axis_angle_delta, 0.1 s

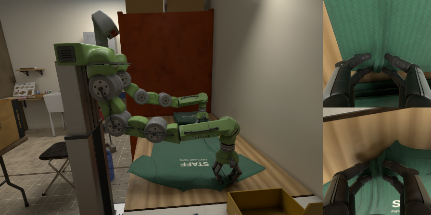R 587 -290 14, 0 -1 -100, -99 11 0, 28, tips 18 -24 145, 18 20 144, -18 21 144, -18 -21 144. L 658 311 14, 0 1 -100, -99 12 0, 29, tips 18 24 144, 18 -21 144, -18 -21 144, -18 20 144. Base. Camera 277 -934 533, 5 97 -25, 100 -6 -5

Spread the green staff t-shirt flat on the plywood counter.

right position: -0.1 0.0 -0.2; rotation: -0.82 0.47 -0.33 0.1; gripper: 2.9; thumb: 0.0 -0.1 0.1; index: 0.0 0.3 0.2; middle: 0.0 0.2 0.2; ring: 0.0 -0.3 0.2
left position: -0.1 0.0 -0.2; rotation: -0.25 0.84 0.47 0.1; gripper: 3.0; thumb: 0.0 0.1 0.2; index: 0.0 -0.2 0.2; middle: 0.0 -0.3 0.2; ring: 0.0 0.3 0.2
base: 0.0 0.0 0.0
